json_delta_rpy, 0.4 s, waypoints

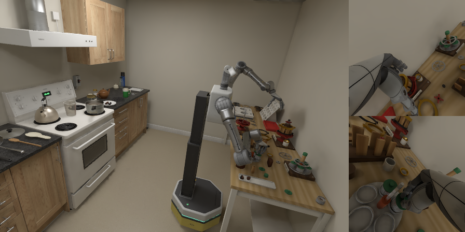R 462 -32 917, 0 0 -100, 86 50 0, 4, tips 17 38 134, 26 58 135, 6 60 135, -11 46 60. L 590 392 1243, 0 0 -100, -96 29 0, 104, tips 9 10 133, 25 -112 135, 7 -113 135, -11 -113 131. Base. Camera 44 -1620 1772, -22 90 -37, 96 27 9

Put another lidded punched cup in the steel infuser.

{"right": {"position": {"x": 0.9, "y": 0.3, "z": -3.4}, "rotation": {"roll": 0.4, "pitch": 0.1, "yaw": 0.0}, "grip": 0.00, "thumb": {"thumb_x": 1.0, "thumb_y": 13.9, "thumb_z": -4.5}, "index": {"index_x": -2.0, "index_y": -7.1, "index_z": -2.7}, "middle": {"middle_x": 0.7, "middle_y": -6.6, "middle_z": -2.5}, "ring": {"ring_x": 0.0, "ring_y": 0.0, "ring_z": -0.1}}, "left": {"position": {"x": -0.3, "y": 0.1, "z": 0.1}, "rotation": {"roll": 0.0, "pitch": 0.1, "yaw": 0.0}, "thumb": {"thumb_x": 0.0, "thumb_y": -0.1, "thumb_z": 0.0}, "middle": {"middle_x": 0.0, "middle_y": 0.1, "middle_z": 0.0}}}
